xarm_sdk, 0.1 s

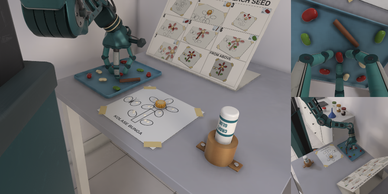R 525 -59 20, 0 0 -100, -56 83 0, 33, tips 0 -25 153, 22 13 153, -21 12 153. Base. Camera -205 -182 366, 85 3 -52, 5 -100 3
arm.set_servo_cartesian([525.1, -58.6, 19.5, 179.9, 0.1, -146.1])
arm.set_gripper_position(192)
arm.move_thumb(0.0, -25.4, 152.7)
arm.move_index(21.7, 12.5, 152.6)
arm.move_middle(-21.4, 12.3, 152.6)
base.move(0.0, 0.0, 0.0)

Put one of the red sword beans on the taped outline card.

arm.set_servo_cartesian([525.9, -58.5, 18.5, 179.9, 0.1, -146.1])
arm.set_gripper_position(195)
arm.move_thumb(0.0, -25.5, 152.8)
arm.move_index(22.0, 13.1, 152.8)
arm.move_middle(-21.7, 13.0, 152.8)
base.move(0.1, 0.0, 0.0)
